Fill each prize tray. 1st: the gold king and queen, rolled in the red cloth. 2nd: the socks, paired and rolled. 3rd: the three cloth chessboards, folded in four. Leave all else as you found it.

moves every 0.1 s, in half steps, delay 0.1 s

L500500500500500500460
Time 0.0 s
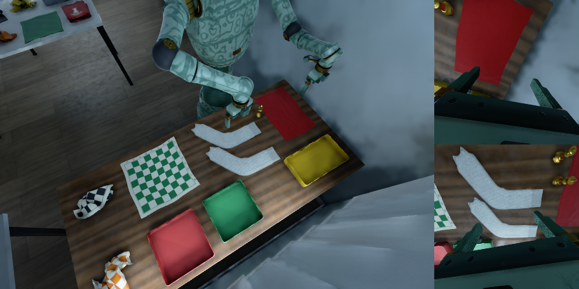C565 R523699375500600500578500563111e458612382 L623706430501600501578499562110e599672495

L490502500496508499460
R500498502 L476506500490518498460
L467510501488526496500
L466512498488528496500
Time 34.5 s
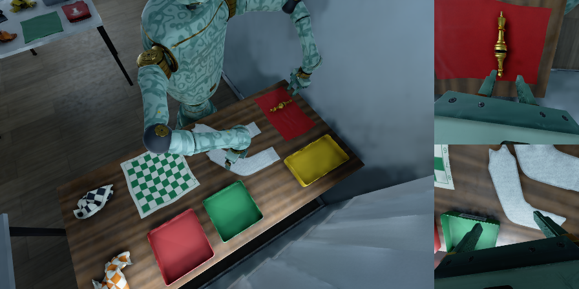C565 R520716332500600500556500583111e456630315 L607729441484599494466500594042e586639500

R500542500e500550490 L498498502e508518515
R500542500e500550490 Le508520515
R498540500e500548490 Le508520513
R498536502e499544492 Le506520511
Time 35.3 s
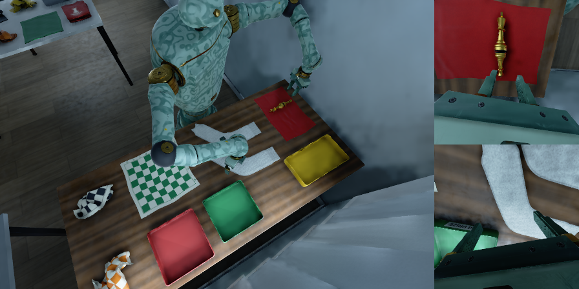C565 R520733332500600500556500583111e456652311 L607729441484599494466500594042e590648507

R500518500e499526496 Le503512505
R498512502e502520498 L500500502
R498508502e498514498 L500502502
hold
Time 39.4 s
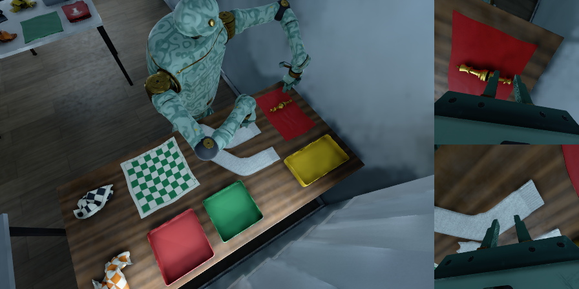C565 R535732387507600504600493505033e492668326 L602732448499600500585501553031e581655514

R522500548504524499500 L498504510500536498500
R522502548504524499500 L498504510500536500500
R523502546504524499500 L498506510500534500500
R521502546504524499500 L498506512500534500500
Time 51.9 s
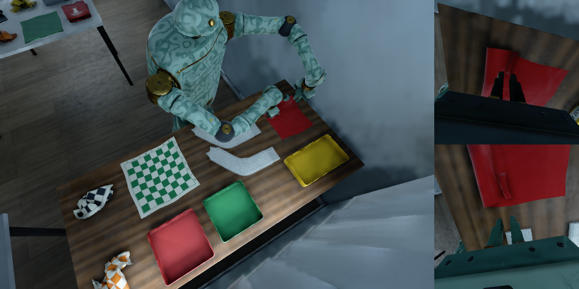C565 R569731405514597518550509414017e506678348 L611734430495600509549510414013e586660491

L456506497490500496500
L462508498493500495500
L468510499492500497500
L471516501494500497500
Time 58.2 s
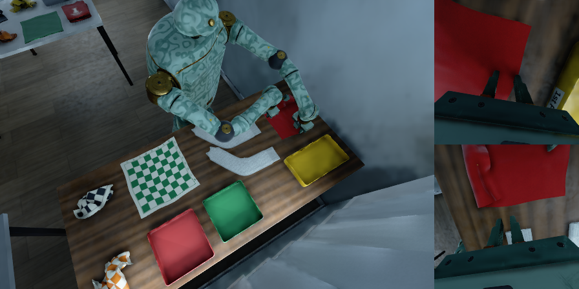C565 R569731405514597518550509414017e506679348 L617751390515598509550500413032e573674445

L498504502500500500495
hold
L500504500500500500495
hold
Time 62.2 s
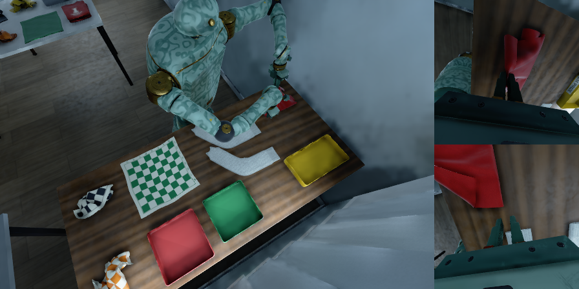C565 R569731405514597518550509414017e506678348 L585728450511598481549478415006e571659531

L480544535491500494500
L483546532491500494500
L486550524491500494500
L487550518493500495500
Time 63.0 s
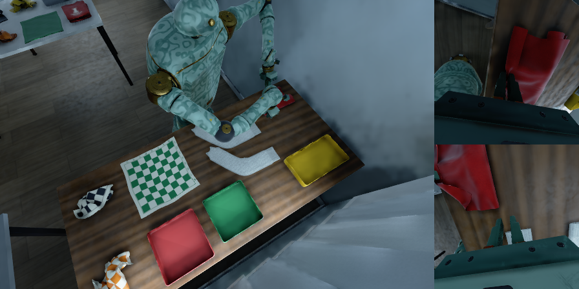C565 R569731405514597518550509414017e506678348 L579745460517594470547466418006e562663541

hold
hold
hold
hold
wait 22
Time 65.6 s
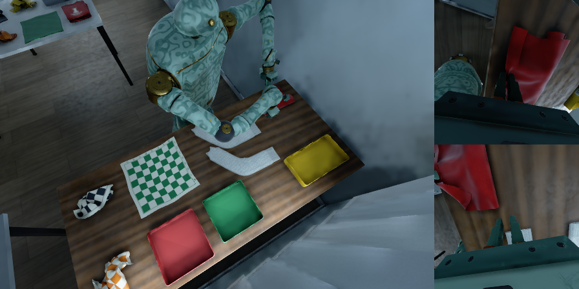C565 R569731405514597518550509414017e506678348 L579745460517594470547466418006e562663541

hold
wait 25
L494500511506500503500
L488502522511500506500
L485502528513500508500
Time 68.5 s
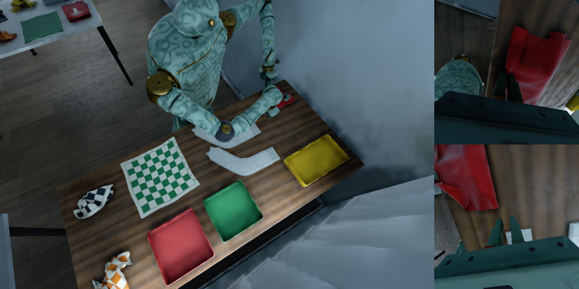C565 R569731405514597518550509414017e506678348 L578745462515595474547470417006e561662542

L483502528515498509500
L483500528515498509500
L485500526513500508500
L491500517
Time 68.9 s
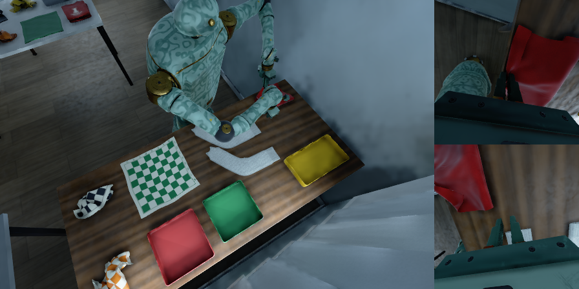C565 R569731405514597518550509414017e506678348 L575745467510598483549480415006e561662542

hold
L498500500502500500500
hold
hold
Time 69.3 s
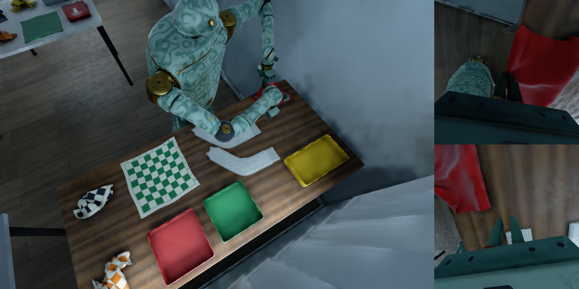C565 R569731405514597518550509414017e506678348 L574745468508599485549483415006e561662542

hold
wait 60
L500498502500500500524
hold
L498500500
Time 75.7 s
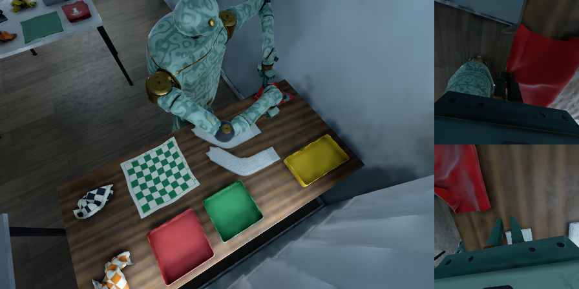C565 R569731405514597518550509414017e506678348 L574745469508599485549483415017e561662542

hold
hold
L500498500
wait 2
R502502512501500496540 L497468506500500500540
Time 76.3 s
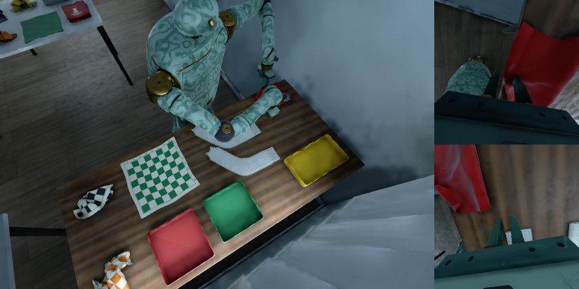C565 R569731405514597518550509414017e506678348 L574745468508599485549483415030e561662542

R506504527501500494540 L494440509
R507504534499500492537 L504444503502500502500
R509504532499500492500 L520464491505502507500
R511506530501500492500 L544478477506502511500
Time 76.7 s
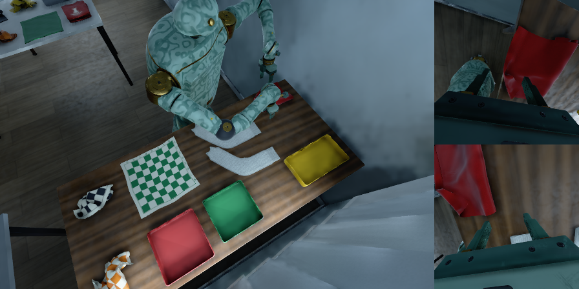C565 R571733411519597518550506414071e507680351 L576735469506599487549485414070e559660544

R509506530501500492500 L560482468506500511500
R507504532501502492500 L567486461506500511500e557496441
R507504532501500492500 L568490457504500511500
R507504530499500492500 L566496458505500509500
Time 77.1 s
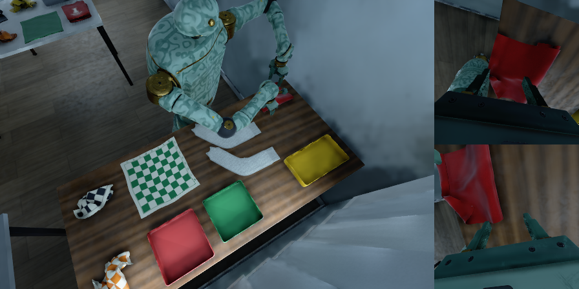C565 R573734418524595519550504414071e509682355 L590732461497600491550494414070e570660532

R509504530499500492500 L557502461503500507500
R507504532501500494500 L553508460501500506500
R507504532501500494500 L551512460499500506500
R509504532501500492500 L552518458501500506500
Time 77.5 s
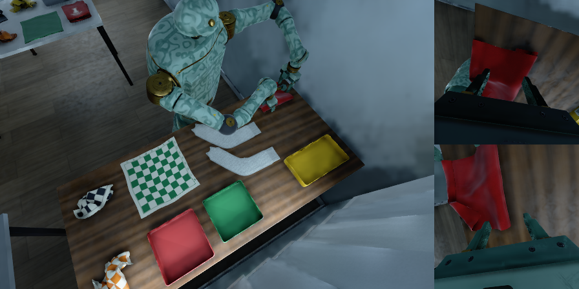C565 R574735423528594518550502414071e510683359 L600734453492599493550498414070e576660523

R508504528501500492500e507494517 L547520461501500506500
R503502519e507490509 L529514474
hold
hold
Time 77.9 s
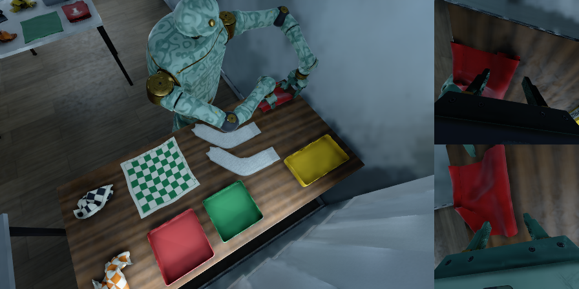C565 R576736428532593519551500414071e511683362 L608737446488599493550500413070e582662511

L500498502
hold
hold
R506514503 L498516500
R509530506 L496532499
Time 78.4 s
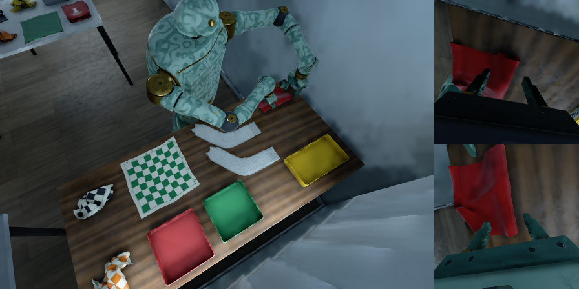C565 R576736428532593519551500414071e511683362 L609737446488599493550500413070e582662511

R511538508 L494540497
R513536508498500498500 L494538497
R511536508 L492538497
R511532508 L494534497
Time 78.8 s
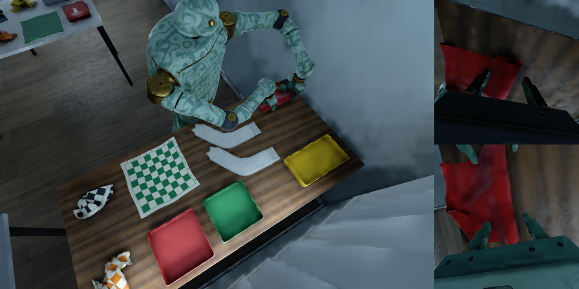C565 R579744430532593519551500414071e511687368 L608746446488599493550500413070e582667509

R506520503 L498520500
L498506500
hold
hold
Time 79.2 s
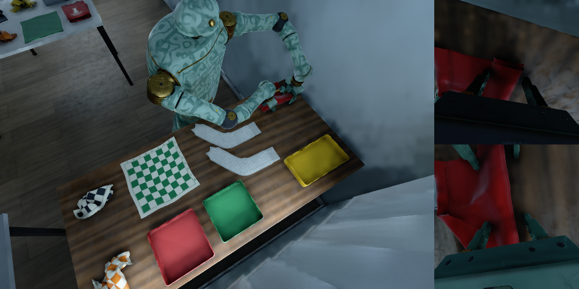C565 R580748431532593519550500414071e511688369 L607750446488599493550500413070e582668508

hold
R500500500500500500492 L500498502500500500492
hold
R500498502500500500492 L498498500500500500492
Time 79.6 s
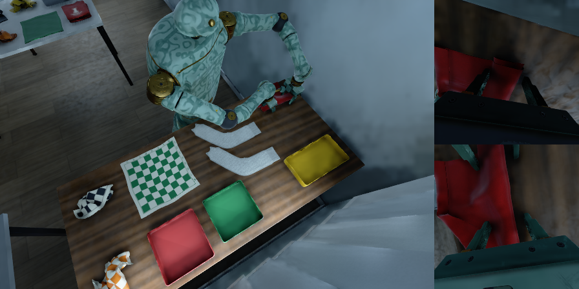C565 R580748430533593519550500414066e511689369 L607750446488599493550500413062e582668509

R500498502500500500492 L498500500
R498498500500500500492 L500500500500500500492
R498500500500500500492
R500500500500500500492 L498498500500500500492
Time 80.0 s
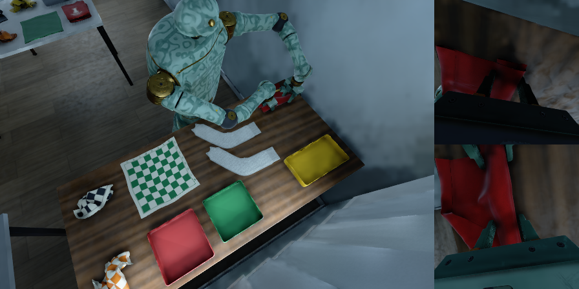C565 R580748431532593519550500414047e511688369 L607750446488599493550500414046e582668509

R500498500500500500492
R498498500500500500492 L500498500500500500492
R498498500500500500492
R500500500500500500492 L500500500500500500492
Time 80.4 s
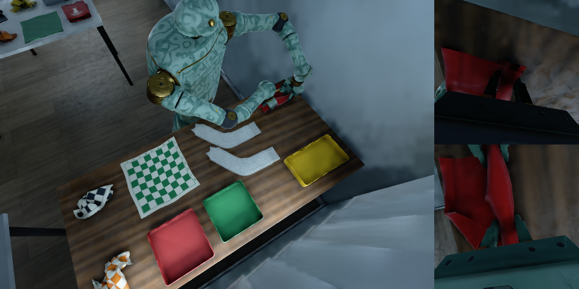C565 R580748431532593519550500414031e511688369 L607750446488599493550500414030e582668508

R500500500500500500492
R500500500500500500492 L498500502500500500492
hold
hold
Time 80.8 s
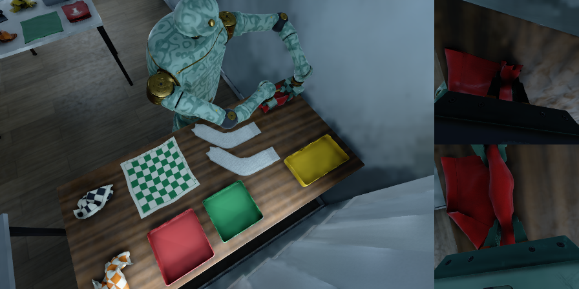C565 R580748431532593519550500414025e511688370 L607750446488599493550500414020e582668509

R498500500500500500492
L500498500500500500492
hold
R500500500
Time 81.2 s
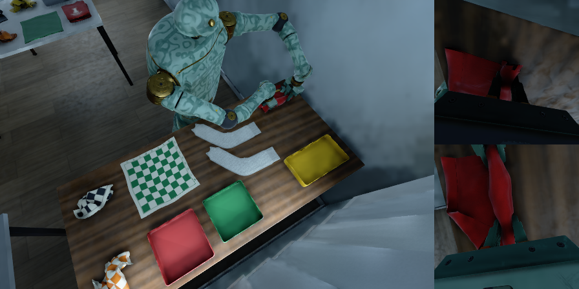C565 R580748431532593519550500414024e511688369 L607750446488599493550500414020e582668509

hold
hold
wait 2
R500478500 L500478500
R500456500 L498456500
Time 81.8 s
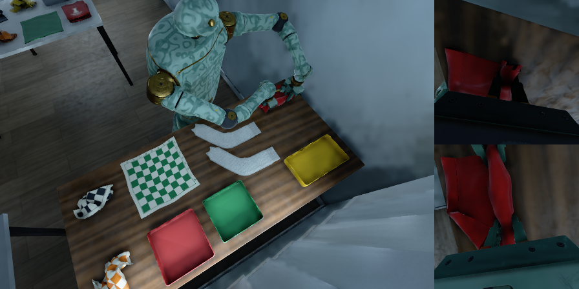C565 R580747431532593519550500414024e511688369 L607750446488599493550500413020e582668509

R498444498 L498446498e501470508
R499444496 L499446496
R499446492 L500446490
R500448486 L500448486
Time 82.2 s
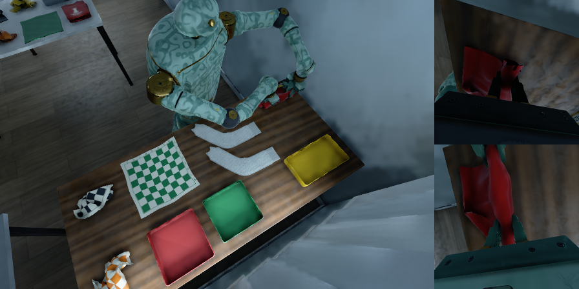C565 R580737430532593519550500414024e512683367 L607740445488599493550500414020e582663510

R501448482 L499448482
R501450480 L500448478
R502452478 L500452476
R502454476 L502454476
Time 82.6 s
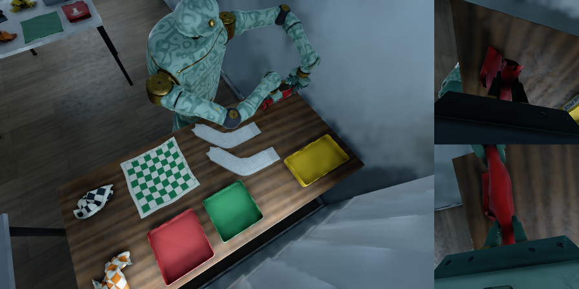C565 R580726426532593519551500414024e513676362 L607729441488599493550500414020e583659509

R502456474 L502456474
R503458472 L503458472
R505460468 L503460468
R506462464 L504462466
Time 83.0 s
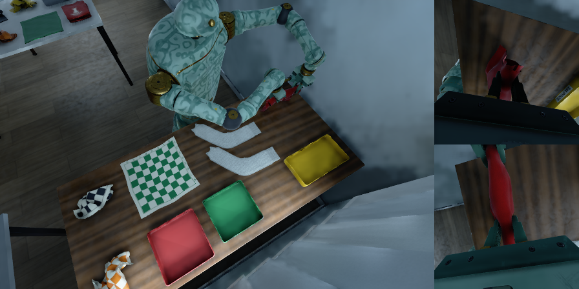C565 R581717421532593519550500414024e513670358 L608719436488599493550500414020e584655504

R506464463 L506464463
R507464461 L507464459
R507466457 L507464457
R507470457 L507468459
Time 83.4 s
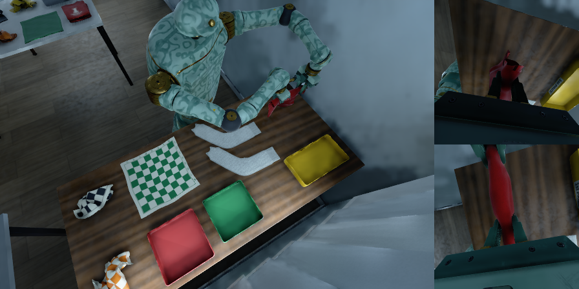C565 R583708412532593519551500414024e511664352 L610711426488599493550500414020e586651494

R505480472 L504482474
R501492492 L502494490
hold
hold
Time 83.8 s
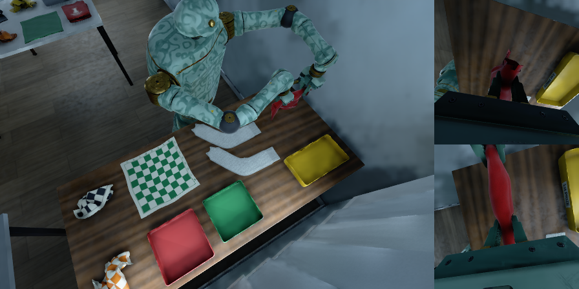C565 R584705407532593519551500414024e511663350 L611707422488599493550500414020e586650490

hold
hold
L498498502
hold
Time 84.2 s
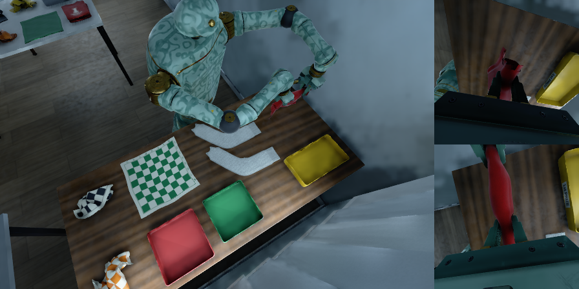C565 R584705407532593519550500414024e511663350 L611708422488599493550500414020e586650491

hold
hold
hold
hold
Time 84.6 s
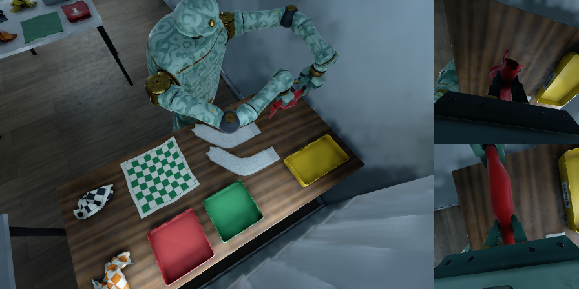C565 R584705407532593519550500414024e511663350 L611707422488599493550500414020e586650491

hold
hold
hold
hold
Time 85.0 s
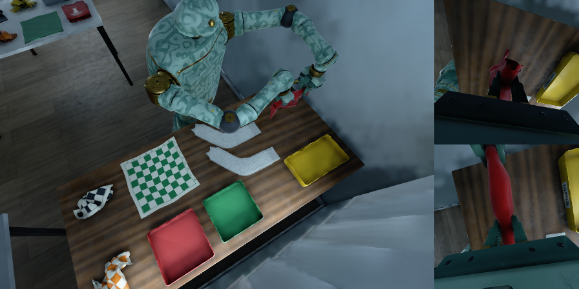C565 R584705407532593519550500414024e511663350 L611707422488599493550500414020e586650491

hold
hold
hold
hold
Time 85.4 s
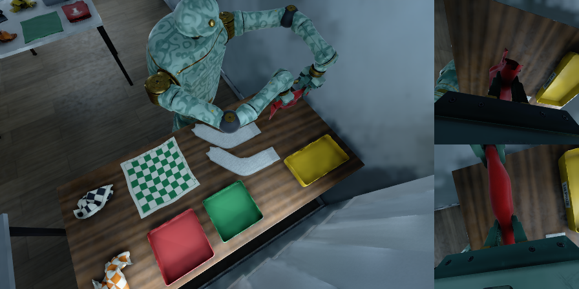C565 R584705407532593519550500414024e511663350 L611707422488599493550500414020e586650491

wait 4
R495522507e498522502 L495522507e499504508
R489542516 L491542517
R486548524 L488548524
R483544530 L483544530
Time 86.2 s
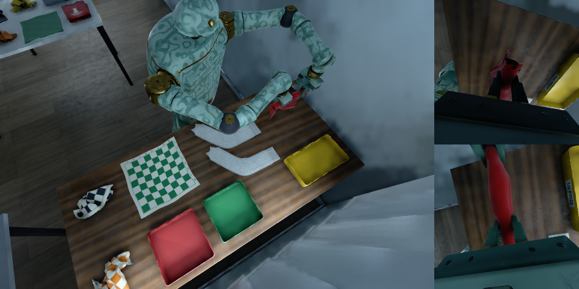C565 R582711409532593519551500414024e510668351 L609713424488599493550500414020e586652494

R478540535 L478540533
R475538538 L478538537
R477538539 L477538539
R478540537 L478538537
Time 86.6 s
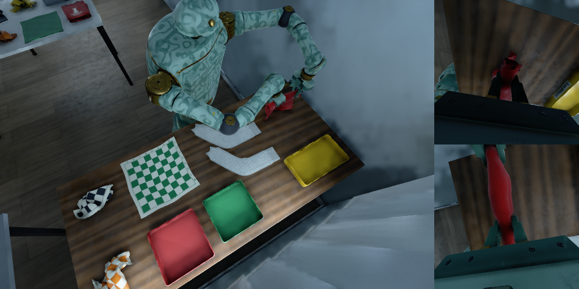C565 R579719415532593519550500414024e510672353 L606721430488599493550500414020e585656500

R478538535 L478538535
R478538535 L478538535
R478538537 L480538537
R478538537 L480538537
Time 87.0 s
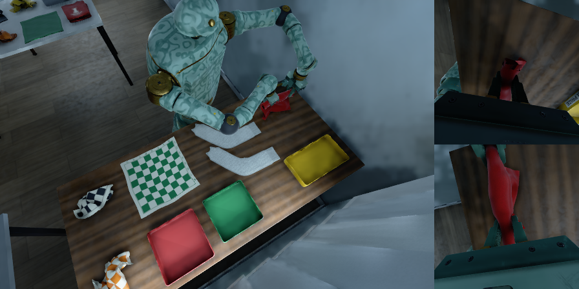C565 R574729424532593519550500414024e511679357 L601731439488599493550500414020e582660510

R478538535 L480540535
R478538533 L480540533
R478540535 L480540533
R480542535e500516522 L480540533
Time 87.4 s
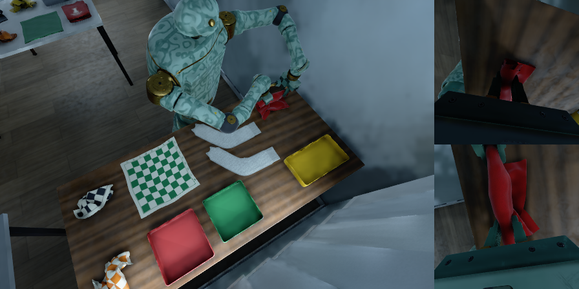C565 R570737431532593519550500414024e510683361 L597739446488599493550500414020e580663515

R481544529e499514520 L481544531
R484542522 L486544524
R490526512 L492528513
R497508504
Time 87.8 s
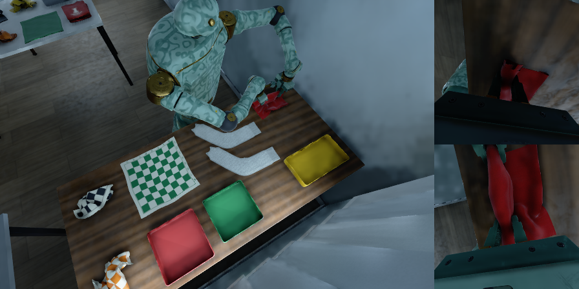C565 R566747437532593519550500414024e510688366 L593749452488599493550500413020e578667519

hold
hold
R498500500500500500524 L500498502500500500528
hold
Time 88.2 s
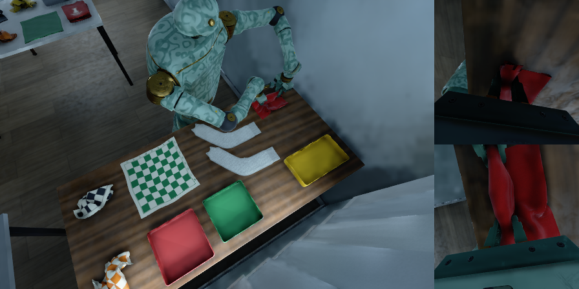C565 R566747437532593519550500414025e510688366 L593750452488599493550500413020e578667519

L498500500
hold
R500498500
L500498500
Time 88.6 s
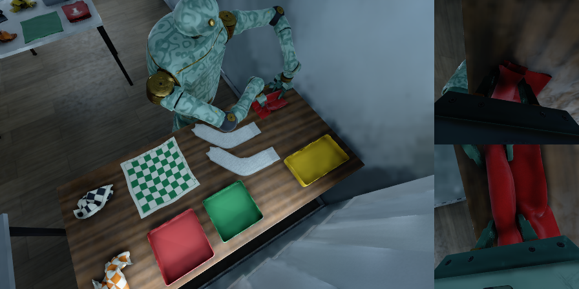C565 R566747437532593519550500414048e510688366 L593750453488599493550500414048e578667519

hold
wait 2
R492480497 L500480500
R485462493 L502460502
R483454491 L502452502
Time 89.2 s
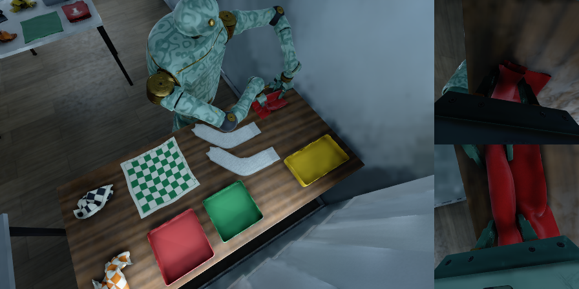C565 R565745437532593519550500414048e510686364 L593747453488599493550500413048e577665520

R485456491 L502456502
R491472494 L500472500
L500490500
hold
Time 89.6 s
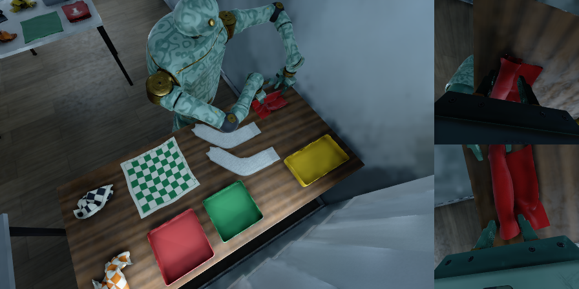C565 R562738435532593519550500414048e511682361 L594740453488599493550500414048e577663522

hold
R510486477497500508492 L508486477503500492492e515486474
R518476452492500513500 L518476454509500485500e524484453
R519480444491500515492 L523480449511500484492e525490445
